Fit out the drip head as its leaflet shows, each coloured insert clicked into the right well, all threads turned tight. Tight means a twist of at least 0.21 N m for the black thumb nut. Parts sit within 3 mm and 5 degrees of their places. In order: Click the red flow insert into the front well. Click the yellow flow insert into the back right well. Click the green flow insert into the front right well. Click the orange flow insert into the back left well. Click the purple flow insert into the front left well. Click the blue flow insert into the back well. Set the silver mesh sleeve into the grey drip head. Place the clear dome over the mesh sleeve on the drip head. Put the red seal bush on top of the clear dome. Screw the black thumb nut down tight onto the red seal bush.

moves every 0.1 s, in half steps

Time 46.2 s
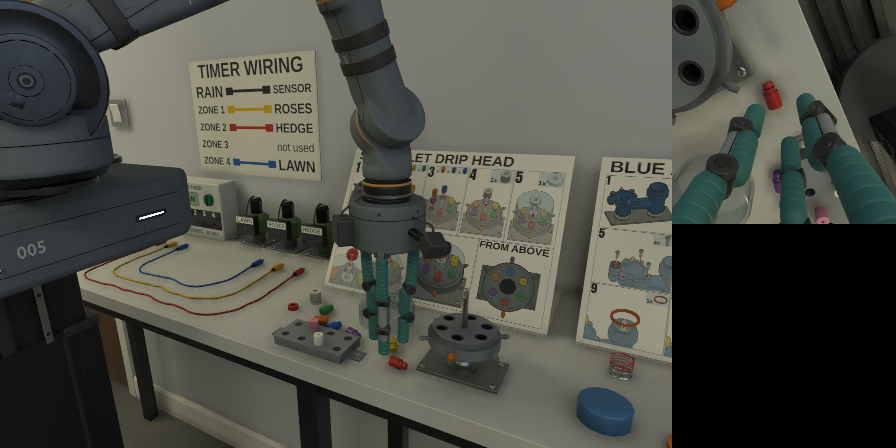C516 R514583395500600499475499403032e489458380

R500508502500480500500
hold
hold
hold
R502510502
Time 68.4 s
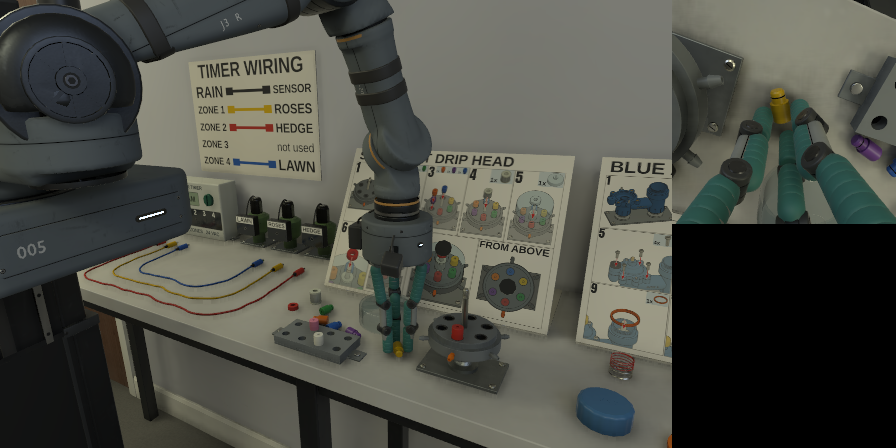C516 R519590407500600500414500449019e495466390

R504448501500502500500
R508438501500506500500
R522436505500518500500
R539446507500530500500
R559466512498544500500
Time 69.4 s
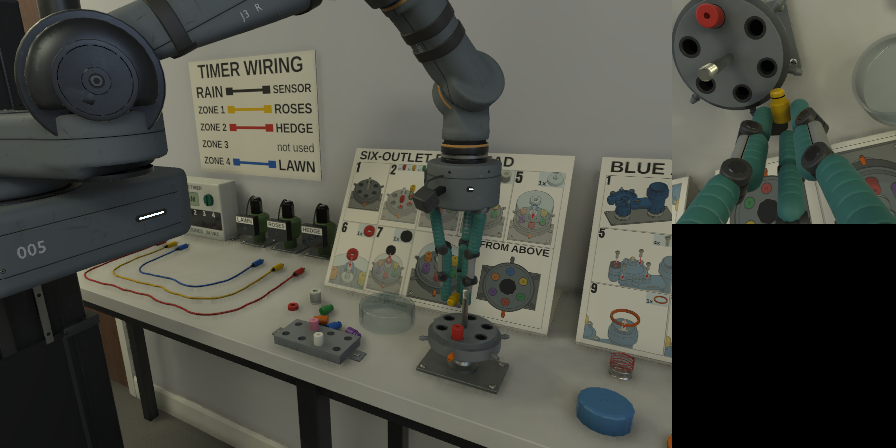C516 R544573409500600499401500515019e503464388

R570500473500558498500
R560502472500550498500
R544502476500536498500
R530500484500524498500
R515500492
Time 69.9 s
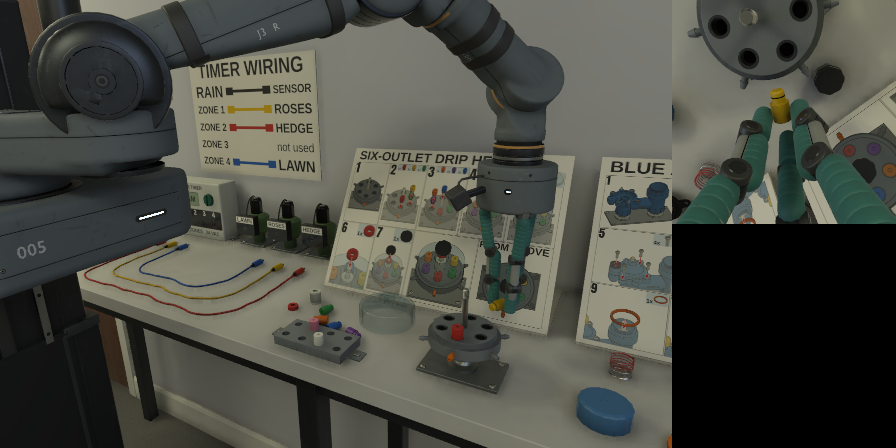C516 R559573402499600500416500554019e510471385

R504500499
R500500500500500498500
hold
hold
R498514502
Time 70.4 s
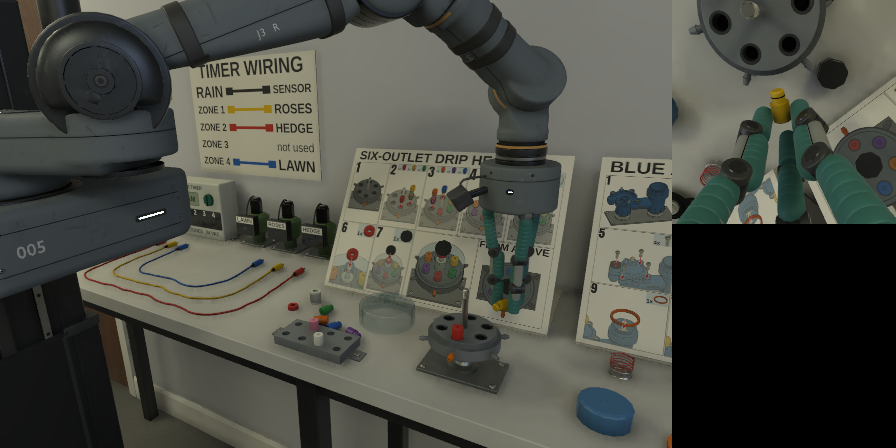C516 R559573402500600500416500555019e510471385

R498528502498500502500
R498540502
R500544502
R498540498
R496530497
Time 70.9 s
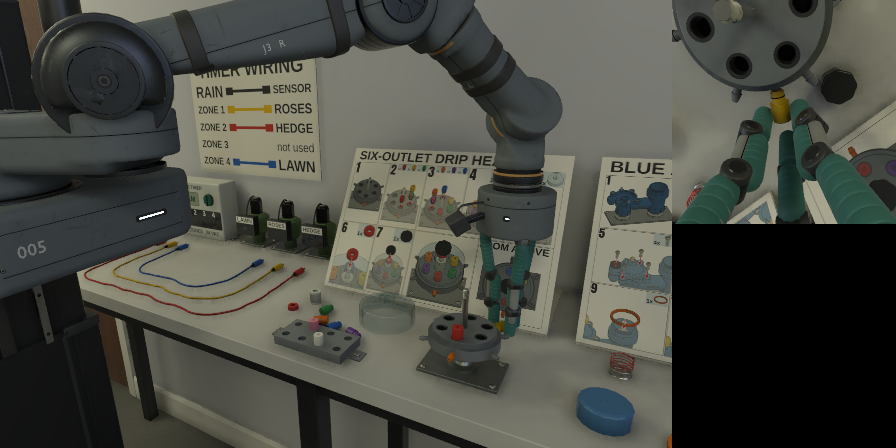C516 R559582402499600499416500555019e512478386

R489516494
R483504492
R489490492
R494480497
R500474500
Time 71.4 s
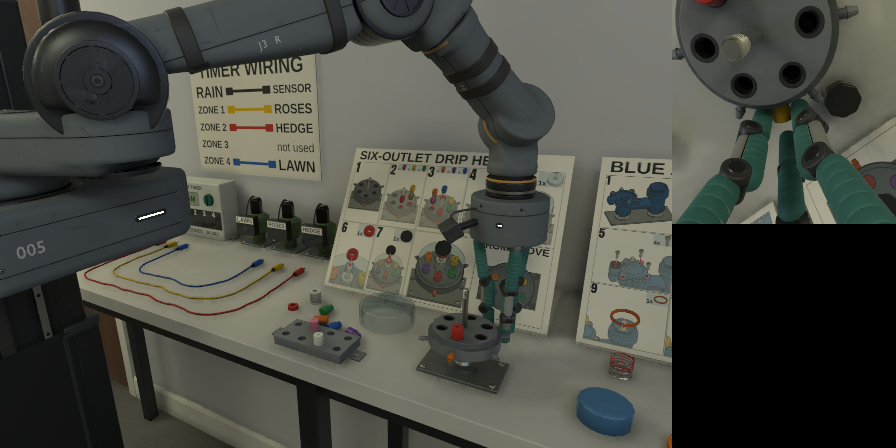C516 R556583401500600499416501555019e511475385

R498474500
R498472500
R498472500
R496476497
R496482497
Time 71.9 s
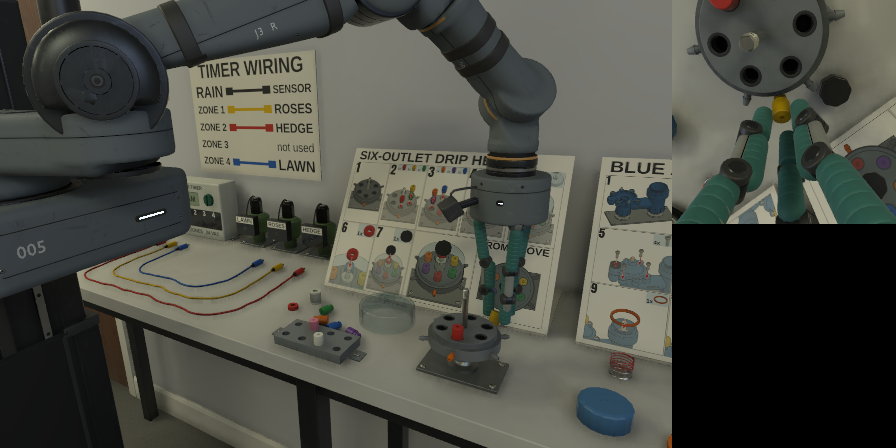C516 R556576401500600499416500554019e509470384

R496480497
R498476500
R498472498501506494500
R495470495500514484500
R490476487501528480500
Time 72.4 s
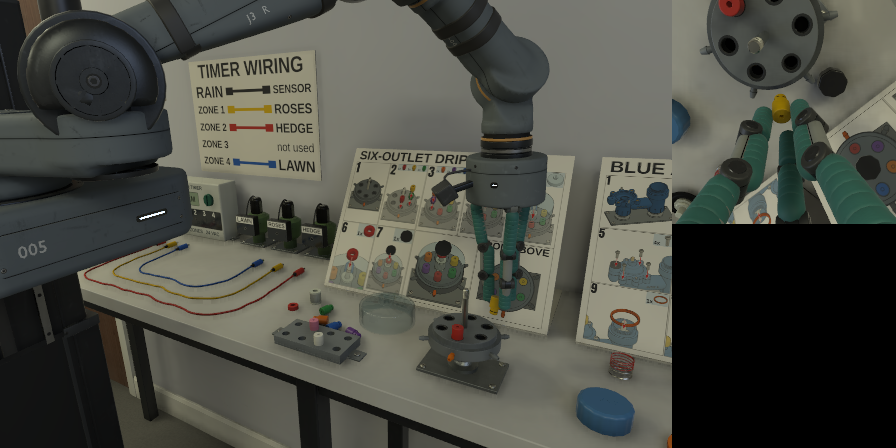C516 R555569400506600499419505559019e505463383

R484488482503540480500e460466479
R487496480507546481500e463476475
R487498480508546483500
R488498484508538485500
R489498488506530489500
